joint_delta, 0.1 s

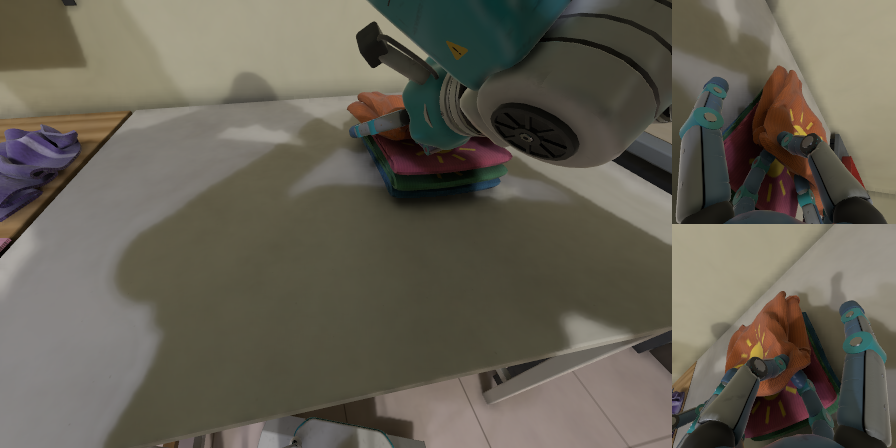R joints 20 31 -28 118 -164 54 23, 529 -157 114, 81 38 -45, -39 -21 -89, 3, tips 0 -1 122, 76 0 122, 0 15 120, -75 0 122. L joints 93 1 -103 87 -145 99 146, 491 -34 116, 87 23 -44, 33 38 86, 3, tips 0 -1 121, 75 0 122, 0 -17 119, -75 0 122. Torso joints 411. Base. Head 9 46. Camera 157 12 244, 69 10 -72, 15 -99 0

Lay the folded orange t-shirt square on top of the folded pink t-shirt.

R493490510503501504486497t500521483i500500500m500473482r500500500 L500499500502499503501497t500481484i500500500m500525485r500500500 T499
